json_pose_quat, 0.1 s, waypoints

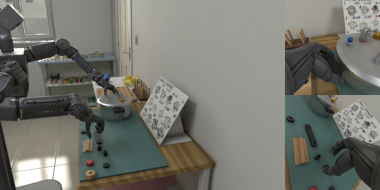R 376 -458 116, 0 0 -100, 87 49 1, 42, tips 13 12 105, 20 66 106, 6 67 105, -8 34 55, -18 33 50. L 615 58 92, -10 -64 -77, -99 16 0, 60, tips 12 -3 104, 18 -76 105, 4 -76 105, -11 -76 102, -23 -77 91. Base. Camera 184 -1386 624, 40 86 -33, 91 -42 0
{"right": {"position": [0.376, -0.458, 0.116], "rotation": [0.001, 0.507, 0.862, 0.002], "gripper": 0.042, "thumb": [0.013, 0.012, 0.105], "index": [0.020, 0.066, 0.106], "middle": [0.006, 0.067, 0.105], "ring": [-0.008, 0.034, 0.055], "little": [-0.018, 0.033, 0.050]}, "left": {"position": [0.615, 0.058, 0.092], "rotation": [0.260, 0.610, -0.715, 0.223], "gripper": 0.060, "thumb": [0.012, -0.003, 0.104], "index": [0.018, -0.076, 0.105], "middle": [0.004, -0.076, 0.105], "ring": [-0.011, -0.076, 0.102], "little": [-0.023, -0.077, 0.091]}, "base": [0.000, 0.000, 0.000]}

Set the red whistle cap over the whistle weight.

{"right": {"position": [0.338, -0.514, 0.079], "rotation": [-0.001, 0.532, 0.847, 0.000], "thumb": [0.013, 0.011, 0.105], "middle": [0.005, 0.065, 0.106], "little": [-0.018, 0.033, 0.049]}, "left": {"position": [0.615, 0.059, 0.092], "rotation": [0.259, 0.611, -0.714, 0.223], "gripper": 0.046, "thumb": [0.013, -0.009, 0.105], "index": [0.018, -0.074, 0.106], "middle": [0.003, -0.074, 0.105], "ring": [-0.010, -0.077, 0.102], "little": [-0.023, -0.078, 0.091]}, "base": [0.000, 0.000, 0.001]}
